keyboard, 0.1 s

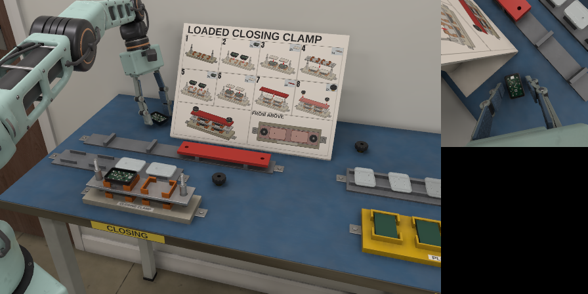R -181 516 980, 20 96 -19, -67 0 -74, 58. Base. Camera 549, 0 54 84, 100 0 0

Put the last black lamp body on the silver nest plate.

> f1 x26
